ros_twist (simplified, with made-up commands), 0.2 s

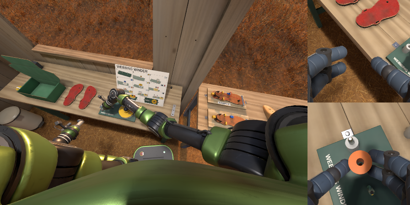R 499 356 876, 34 49 -80, 83 -56 2, 20, tips 0 -18 145, 12 20 146, -12 18 146. L 321 479 993, 65 40 -65, 53 -85 1, 31, tips 0 25 146, 12 -23 147, -12 -23 146. Base. Head -4 62. Camera 97 -2 1636, 47 -3 -88, -7 -100 0

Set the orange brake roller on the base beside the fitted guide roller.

right_twist: {linear: {x: 0.000, y: -0.001, z: -0.038}, angular: {x: 0.00, y: 0.00, z: 0.00}}
right_gripper: {position: 0.006}
right_thumb: {thumb_x: 0.000, thumb_y: 0.000, thumb_z: 0.000}
right_index: {index_x: 0.000, index_y: 0.000, index_z: 0.000}
right_middle: {middle_x: 0.000, middle_y: 0.000, middle_z: 0.000}
left_twist: {linear: {x: 0.000, y: 0.000, z: 0.000}, angular: {x: 0.00, y: 0.00, z: 0.00}}
left_gripper: {position: 0.031}
left_thumb: {thumb_x: 0.000, thumb_y: 0.000, thumb_z: 0.000}
left_index: {index_x: 0.000, index_y: 0.000, index_z: 0.000}
left_middle: {middle_x: 0.000, middle_y: 0.000, middle_z: 0.000}
cmd_vel: {linear: {x: 0.000, y: 0.000}, angular: {z: 0.00}}
head: {pan: 0.00, tilt: 0.00}
